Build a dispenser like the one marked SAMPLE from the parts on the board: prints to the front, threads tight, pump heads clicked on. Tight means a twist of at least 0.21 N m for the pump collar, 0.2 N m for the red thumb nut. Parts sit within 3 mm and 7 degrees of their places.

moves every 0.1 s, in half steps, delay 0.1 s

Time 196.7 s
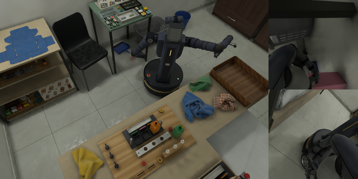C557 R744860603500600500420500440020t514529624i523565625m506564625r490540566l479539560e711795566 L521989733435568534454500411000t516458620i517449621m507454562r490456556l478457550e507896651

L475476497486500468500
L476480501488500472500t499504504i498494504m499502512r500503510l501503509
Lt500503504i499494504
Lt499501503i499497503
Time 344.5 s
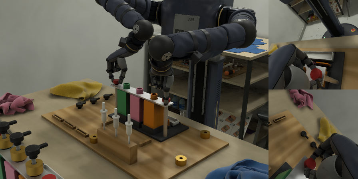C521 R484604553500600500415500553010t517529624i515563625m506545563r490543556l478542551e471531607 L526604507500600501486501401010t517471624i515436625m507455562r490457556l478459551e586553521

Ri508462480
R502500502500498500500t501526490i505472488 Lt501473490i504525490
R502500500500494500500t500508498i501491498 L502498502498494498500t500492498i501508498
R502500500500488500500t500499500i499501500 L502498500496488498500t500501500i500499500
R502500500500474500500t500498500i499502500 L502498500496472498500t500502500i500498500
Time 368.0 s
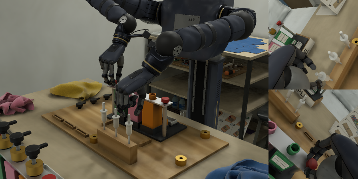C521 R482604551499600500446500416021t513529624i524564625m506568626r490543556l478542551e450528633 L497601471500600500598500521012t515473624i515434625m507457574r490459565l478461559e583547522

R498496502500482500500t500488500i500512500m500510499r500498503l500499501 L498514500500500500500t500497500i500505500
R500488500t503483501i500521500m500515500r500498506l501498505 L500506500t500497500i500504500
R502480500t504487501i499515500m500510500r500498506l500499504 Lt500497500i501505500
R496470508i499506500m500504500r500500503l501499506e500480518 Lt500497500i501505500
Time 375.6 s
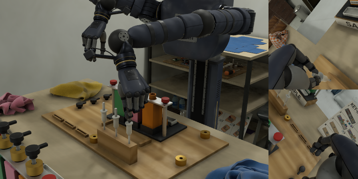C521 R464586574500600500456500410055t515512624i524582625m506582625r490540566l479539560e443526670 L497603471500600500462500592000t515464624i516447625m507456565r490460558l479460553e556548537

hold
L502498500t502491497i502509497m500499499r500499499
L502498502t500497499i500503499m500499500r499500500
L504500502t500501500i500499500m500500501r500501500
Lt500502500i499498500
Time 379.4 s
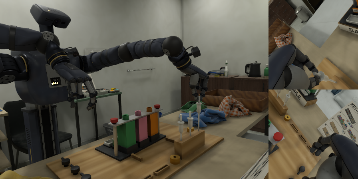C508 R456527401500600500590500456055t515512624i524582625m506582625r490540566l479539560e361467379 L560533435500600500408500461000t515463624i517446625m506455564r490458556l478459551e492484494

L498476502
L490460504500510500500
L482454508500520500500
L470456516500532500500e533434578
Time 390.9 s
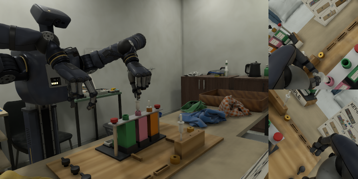C508 R456527401500600500590500456055t515512624i524582625m506582625r490540566l479539560e361467379 L501530441501600497448503585000t515465624i516447625m506455563r490457556l478458551e506468541

L500540500e506520494
L500534500
L500526500
L500514500
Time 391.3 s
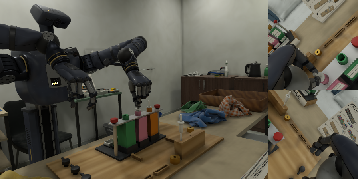C508 R456527401500600500590500456055t515512624i524582625m506582625r490540566l479539560e361467379 L501538441501600497448503585000t515465624i516447625m506455563r490457556l478458551e508471540

hold
hold
Lt502490497i501508497
L500498500t501497499i501503499
Lt500501500i500499500
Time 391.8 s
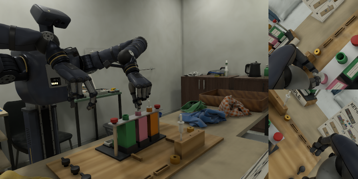C508 R456527401500600500590500456055t515512624i524582625m506582625r490540566l479539560e361467379 L501539441501600497448503585000t515465624i516447626m506455563r490457556l478458551e508472540

L500494500t500502500i500498500
L500486500t500503500i500497500
L504476498t500504500i499496500
L518468488500504500500t500508500i499489500m500502503r500502504l500502503
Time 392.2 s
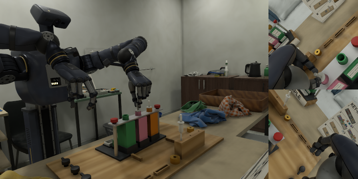C508 R456527401500600500590500456055t515512624i524582625m506582625r490540566l479539560e361467379 L501538440501600497448503585003t515467624i516445626m506455563r490457556l478458551e508472540

L536468474500510500500t500505500m500501503r500501504l501503505
L560474455502516500500i499493500m500501507r500502507l500501503e498502474
L581484441502520500500m500500504r500501504l501501505e500514456
L589492435502522500500r500500503e501528444
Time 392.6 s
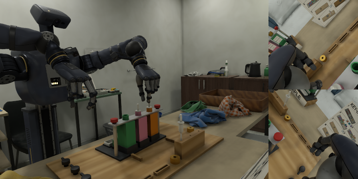C508 R456527401500600500590500456055t515512624i524582625m506582625r490540566l479539560e361467379 L509531435500600497454503589013t515473624i515434626m507456567r490459561l478460555e507471538

L591502435502522500500m500500502r500500502l501501504e499542434
L589512435502522500500r500500502l500500502e495556420
L585526439502522498500m500500502r500500502e487562414
L562546455500518498500m500500502r500500502e485556432
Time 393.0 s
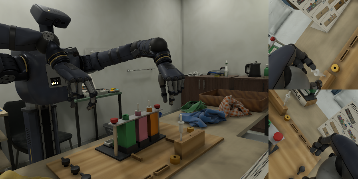C508 R456527401500600500590500456055t515512624i524582625m506582625r490540566l479539560e361467379 L528531421499600500469500595014t515474624i515433626m507457570r490459565l479461559e507479523

L538558472500512498500m500500502
L518552488m500500502
L504538498m499500502
L500518502
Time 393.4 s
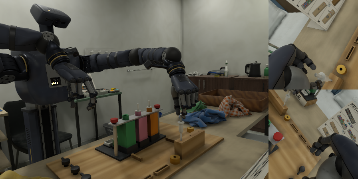C508 R456527401500600500590500456055t515512624i524582625m506582625r490540566l479539560e361467379 L537542414500600500478500598014t515474624i515433626m507457573r490459566l479461560e504490512

hold
L500500500500500500500
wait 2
L500500500t500497500i500505500
L502500498t500496500i500506500
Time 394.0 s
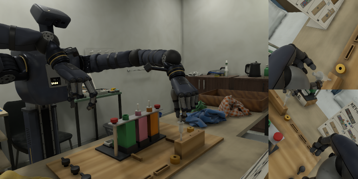C508 R456527401500600500590500456055t515512624i524582625m506582625r490540566l479539560e361467379 L537544414500600500478500597014t515474624i515433626m506457574r490459566l479461560e504491512

Lt500496500i500506499
Lt500496500i501507499
Lt500497500i501505500
Lt500497500
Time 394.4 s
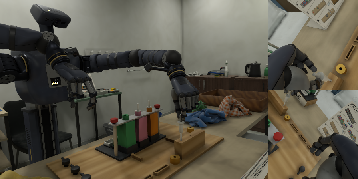C508 R456527401500600500590500456055t515512624i524582625m506582625r490540566l479539560e361467379 L538544414500600500478500597005t515469624i516440625m506457574r490459566l479461560e504491511

Lt500496500i500504500
Lt500496500i500505500
Lt500496500i501505500
Lt500497499i500503498r500500499
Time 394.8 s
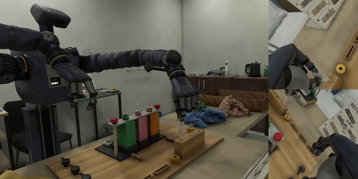C508 R456527401500600500590500456055t515512624i524582625m506582625r490540566l479539560e361467379 L538544414500600500478500597000t515466624i516444626m506457574r490459566l479461560e504491511

Lt501492497i502508496m501500498r500500497l500500498
Lt501487495i502512494m501500497l501500497
Lm500500497r500500497
Lm500500497r500500497l501499497
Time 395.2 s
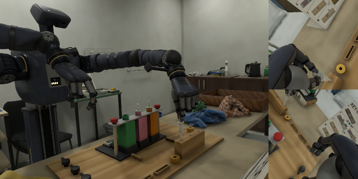C508 R456527401500600500590500456055t515512624i524582625m506582625r490540566l479539560e361467379 L538544414500600500478500597000t515465624i517446625m506457573r490459564l479461559e504491511

Lm500500497r500500497
L500496500i502511496m500500497r500500497l500500498
L500490500t502489497m500500497r500500497l500500498
L500478500
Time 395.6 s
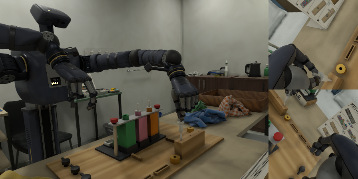C508 R456527401500600500590500456055t515512624i524582625m506582625r490540566l479539560e361467379 L538544414500600500478500597000t515464624i516446625m506457569r490459561l479460555e504491511

L500470500m500500497r500499497l500499498
L500462500
L498460500
L498466500m500499498r499499499l500499499
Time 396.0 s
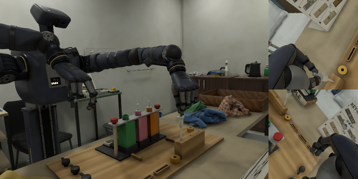C508 R456527401500600500590500456055t515512624i524582625m506582625r490540566l479539560e361467379 L538538414500600500478500597000t515464624i517446625m506456565r490459557l479459552e504489511

L500476500
L500488500
hold
hold
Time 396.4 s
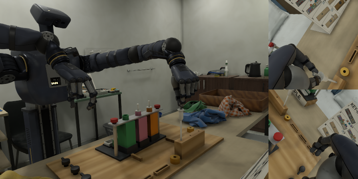C508 R456527401500600500590500456055t515512624i524582625m506582625r490540566l479539560e361467379 L538533414500600500478500597000t515464624i517446625m506455563r490458556l478458551e503487511

hold
L500488502
L498476502
L492462502
L478452506e500466514
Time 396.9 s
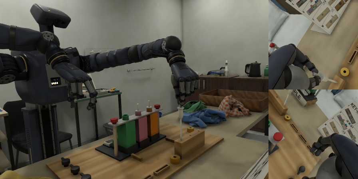C508 R456527401500600500590500456055t515512624i524582625m506582625r490540566l479539560e361467379 L537531414500600500478500597000t515464624i517446625m506455563r490458556l478458551e503486511

L452446513500498500500e504450534
L428446521500496500500
L414448525
L412452527500498502500
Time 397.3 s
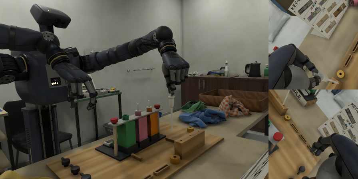C508 R456527401500600500590500456055t515512624i524582625m506582625r490540566l479539560e361467379 L530521416500600500477500597000t515464624i517446625m506455563r490458556l478458551e504476518

L412456525500496502500t503489496r500499499
L410458525e490450532
L408460525500496500500
L408464525
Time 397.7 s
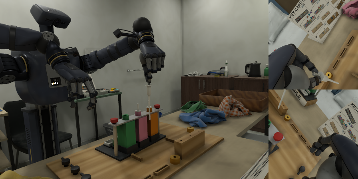C508 R456527401500600500590500456055t515512624i524582625m506582625r490540566l479539560e361467379 L509510422500600499474501597000t516464624i517446625m506455563r490457556l478458551e503467526

L420474523
L436486519502498502500
L458500512
L476508506e496490502
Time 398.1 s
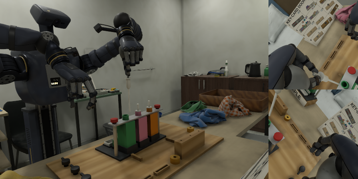C508 R456527401500600500590500456055t515512624i524582625m506582625r490540566l479539560e361467379 L492505427500600499472501596000t516464624i517446625m506455563r490457556l478458551e501459530

L492508504500500500500
L498504502
hold
hold
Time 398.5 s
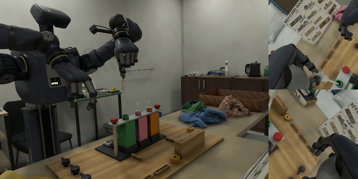C508 R456527401500600500590500456055t515512624i524582625m506582625r490540566l479539560e361467379 L489506428500600500472501596000t516464624i517446625m506455563r490457556l478458551e500458531

L500504500498500500500
L502508500496500500500
L502518500
L502528500
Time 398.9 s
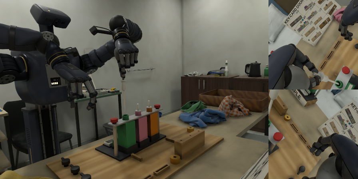C508 R456527401500600500590500456055t515512624i524582625m506582625r490540566l479539560e361467379 L489507428500600498472502596000t516464624i517446625m506455563r490457556l478458551e501459531

L500546500
L500564500
L500578500e510524494
L500580502e508522492
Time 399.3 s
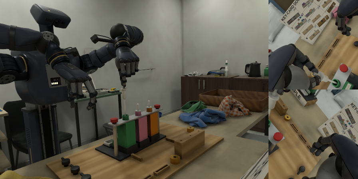C508 R456527401500600500590500456055t515512624i524582625m506582625r490540566l479539560e361467379 L489514428500600498472502596000t516464624i517446625m506455563r490457556l478458551e503463531

L498568502
L498554500
L500546500
L500542500
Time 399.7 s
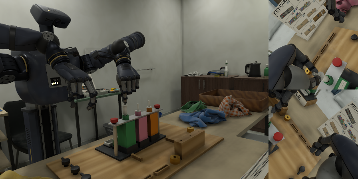C508 R456527401500600500590500456055t515512624i524582625m506582625r490540566l479539560e361467379 L489531428500600498472502596000t516464624i517446625m506455563r490457556l478458551e504468529

L500534500
L498524500
L498514502
hold
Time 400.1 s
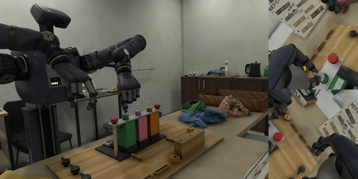C508 R456527401500600500590500456055t515512624i524582625m506582625r490540566l479539560e361467379 L489539428500600498472502596000t516464624i517446625m506455563r490457556l478458551e506471528

hold
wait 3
L502500500t501494498i501506498
L502498500t499500500i500501500
Lt500501500i500498500
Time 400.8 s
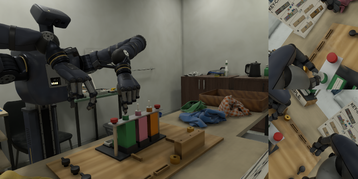C508 R456527401500600500590500456055t515512624i524582625m506582625r490540566l479539560e361467379 L489539428500600498472502596000t516464624i517446625m506455563r490457556l478458551e506472528

L500494500t500502500i499497500
L500486500t501503500i500496500
L500476502498498500500t500508500i499490500m500500502r500501502l500501501
L508472516498486500500t500516500i499483500m500501505r500503503l500502504e494474514
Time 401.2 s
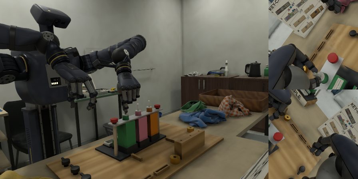C508 R456527401500600500590500456055t515512624i524582625m506582625r490540566l479539560e361467379 L489538428500600498472502596002t515466624i516443625m506455563r490457556l478458551e506471528

L516472536500468500500t499520500i499479500m500501504r500502506l500501503e494466526
L527474560502448500500t500514500m500501507r500501504l501501506e494466538
R502500502 L535478580502434500500i500492500m500500506l501501504e494470544
R520498502 L539480588502428500500m500500505r500500502l501501504e494472544
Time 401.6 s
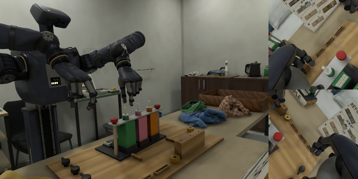C508 R456527401500600500590500456055t515512624i524582625m506582625r490540566l479539560e361467379 L493532435501600498451502587032t515486624i515421626m507457569r490460561l478460556e505465533

R544498502500498500500 L539484590502428500500r500500502e492474540
R570510505500496500500 L541488590502426500500r500500502e490476532
R588522505500494500500 L543488590502426500500r500500502e492480532
R596530505500494500500 L541488588502426502500r500500502e492484530
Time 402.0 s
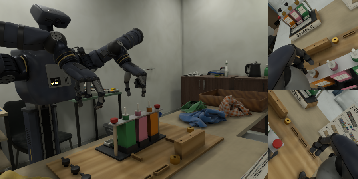C508 R462527402500600500590500457055t515512624i524582625m506582625r490540566l479539560e369466380 L500529452501600498418502557035t515488624i515418626m506457574r490460564l479461559e503460543

R596534505500494498500 L541490590502426502500e492488526
R594536507 L541492590504426502500
R594538507498496498500 L541494590504426502500
R594542505498494498500 L541496590502426502500
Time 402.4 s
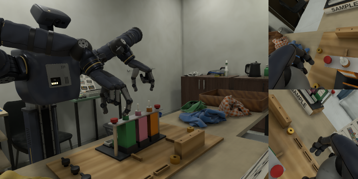C508 R485535403499600500592501461055t515512624i524582625m506582625r490540566l479539560e389468384 L510526473501600499400501499036t515488624i515418626m506457574r490460566l479461560e502458550

R592544505500494498500 L539498588502428500500e498502532
R590544505500494498500 L535500580502436500500e498502528
R590546505500494498500 L529504568502446502500e500506524
R588548503 L521508548502460502500
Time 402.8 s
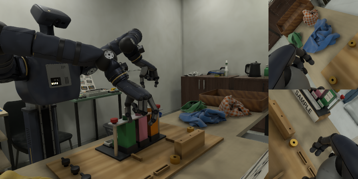C508 R505544404499600500594501465055t515512624i524582625m506582625r490540566l479539560e406476390 L518526491501600499413500450036t515488624i515418626m506457574r490460566l479461560e502458557

R588552505500496498500 L514510530502472500500
R584558505498494498500 L508506514502486500500
R574564503498494498500
R548566501e545558548
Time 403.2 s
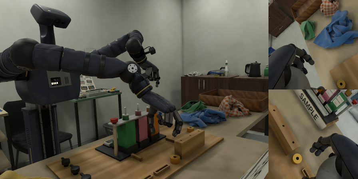C508 R521553405499600500595501468055t515512624i524582625m506582625r490540566l479539560e422489401 L521527499500600500426500433036t515488624i515418626m506457574r490460566l479461560e502460560

R524564500e526544532 L498500500500500500500
R508550498e512530516
R500536498
R500518498
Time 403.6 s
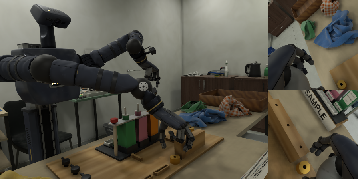C508 R530568406499600500595500470055t515512624i524582625m506582625r490540566l479539560e429499408 L521527499500600500426500432036t515488624i515418626m506457574r490460566l479461560e502460559

R500506500
hold
hold
R498510498t500504500i500496500m500496500
